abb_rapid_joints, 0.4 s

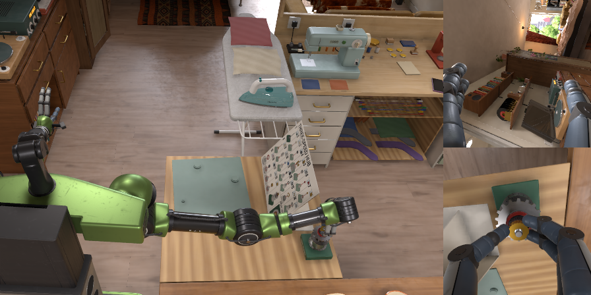R joints 82 68 40 40 -100 105, 254 -911 898, 0 0 -100, -100 -5 0, 18, tips 0 -18 145, 12 16 146, -12 18 147. L joints 0 18 138 0 -87 0, 643 219 1121, 95 0 32, 32 0 -95, 126, tips 0 75 145, 12 -74 147, -12 -74 147. Torso joints 422. Base. Camera -622 -440 2203, 70 -3 -71, 3 -100 7
T_ROB_R: MoveAbsJ [81.7,67.6,40.3,40.5,-100.0,105.5], vmax, fine, tool0;
T_ROB_R: g_MoveTo 17.9;
T_ROB_R: Set_thumb [0.0,-18.0,144.9];
T_ROB_R: Set_index [11.5,15.6,146.2];
T_ROB_R: Set_middle [-11.5,18.4,146.6];
T_ROB_L: MoveAbsJ [0.3,18.1,137.9,0.3,-87.3,0.0], vmax, fine, tool0;
T_ROB_L: g_MoveTo 126.1;
T_ROB_L: Set_thumb [0.0,75.2,145.4];
T_ROB_L: Set_index [11.5,-74.1,146.5];
T_ROB_L: Set_middle [-11.5,-74.1,146.5];
Set_torso [421.6];
Set_base [0.0,0.0,0.0];

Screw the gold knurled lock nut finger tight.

T_ROB_R: MoveAbsJ [79.0,56.1,64.1,19.8,-85.0,152.9], vmax, fine, tool0;
T_ROB_R: g_MoveTo 2.6;
T_ROB_R: Set_thumb [0.0,-8.1,141.7];
T_ROB_R: Set_index [11.5,9.5,144.2];
T_ROB_R: Set_middle [-11.5,10.3,143.5];
T_ROB_L: MoveAbsJ [0.4,18.0,137.9,0.5,-87.2,0.0], vmax, fine, tool0;
Set_base [0.0,0.1,0.0];
